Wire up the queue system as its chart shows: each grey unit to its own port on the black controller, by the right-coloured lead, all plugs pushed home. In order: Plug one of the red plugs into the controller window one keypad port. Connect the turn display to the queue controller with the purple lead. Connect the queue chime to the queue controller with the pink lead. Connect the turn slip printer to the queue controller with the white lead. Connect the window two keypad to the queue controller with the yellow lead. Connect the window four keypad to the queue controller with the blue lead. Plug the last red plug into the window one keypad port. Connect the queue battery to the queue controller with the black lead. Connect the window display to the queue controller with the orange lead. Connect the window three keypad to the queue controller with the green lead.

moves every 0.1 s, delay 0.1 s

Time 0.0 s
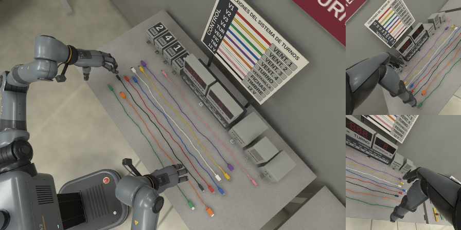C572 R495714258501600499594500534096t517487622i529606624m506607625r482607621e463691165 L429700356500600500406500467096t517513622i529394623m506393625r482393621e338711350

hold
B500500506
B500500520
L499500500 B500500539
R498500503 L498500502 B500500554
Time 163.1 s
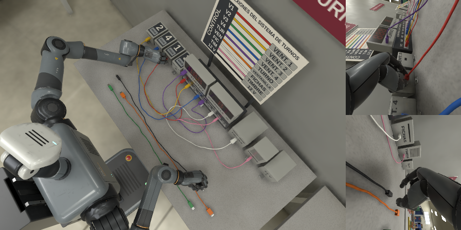C572 R534777249545571446588476542017t517523623i526570625m506544575r487540567e457758184 L487780424558570541424530557000t514465622i524442624m506455563r486457556e379703384

hold
Le502507500
Le496514497
L506501505500500499500e496518496
Le497518496
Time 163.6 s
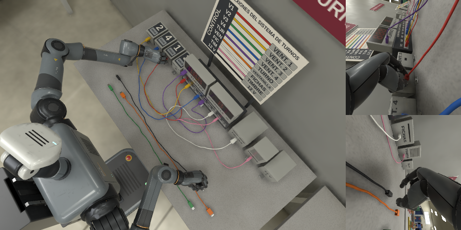C572 R534777249545571446588476542017t517523623i526570625m506544575r487540567e457758184 L487780424558570541424530557000t514465622i524442624m506455563r486457556e378705383

Le498519496
Le498520495
L506500505e499519495
Le500518495
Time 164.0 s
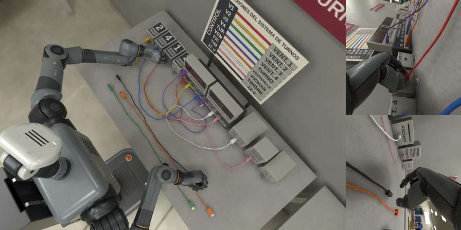C572 R534777249545571446588476542017t517523623i526570625m506544575r487540567e457758184 L487780424559570541424530557000t514465622i524442624m506455563r486457556e375713381

L505500504t503488496i499512495e499515495
L503500502t500499500i500501500e498510496
L501500501t500501500i500499500
L500499501t500501500i500498500
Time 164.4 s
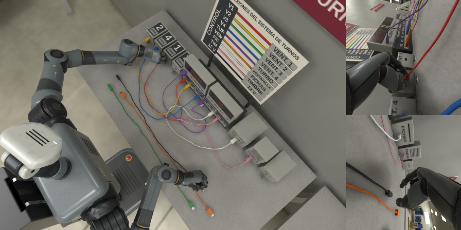C572 R534778249545571445588476542017t517523623i526570625m506544575r487540567e457758184 L487780424559570541424530557002t514467623i525441624m506455563r486457556e373718379

L499496500t500501500i500498500
L498491498t500502500i500497500
R499500500 L495486497t501508500i501492500m500501504r500501503
L491481495t503509501m500500506r500502506
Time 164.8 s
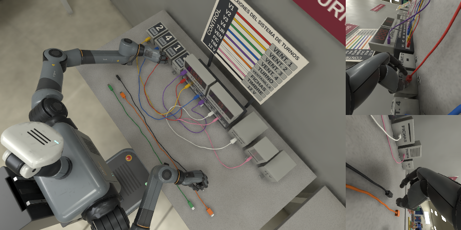C572 R534778249545571445588477542017t517523623i526570625m506544575r487540567e457758184 L487778423559570541424530558005t514469623i525439624m506455563r486457556e372717379

R500500501 L482481491500497500500i501494501m500500506r500503507
L470487484500491500500i500497501m500500506r500501506
L463492480500486500500m500500505r500500504
R499499499 L464495480500483500500m500501505r500500503
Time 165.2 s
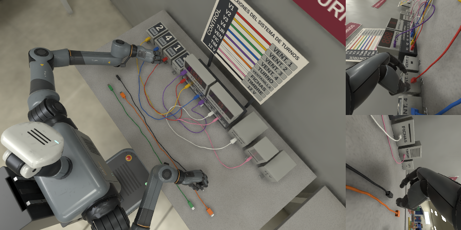C572 R534778250545571445588477542017t517523623i526570625m506544575r487540567e457758184 L477771418555570546419530550017t516477624i526431625m506456571r487460564e360712377

L468497482501481500500
R501500499 L469499485501478501500e464545453
L467499488500474501500e473553445
L466499489500472501500
